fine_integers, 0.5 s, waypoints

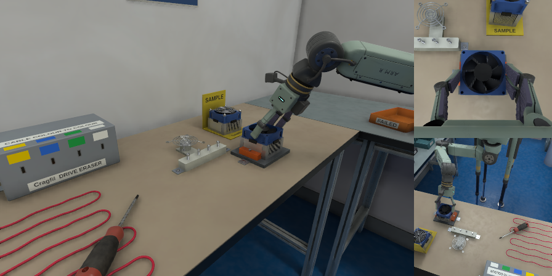R 701 -137 880, 49 4 -87, 9 -100 0, 84. Base. Camera 314 400 1128, 71 -59 -40, -64 -77 1
70066,-13712,87991,-30150,-1305,-7961,8434,0,0,0

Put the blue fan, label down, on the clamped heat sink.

70066,-13713,87992,-30169,-1322,-7961,9651,-40,6,0
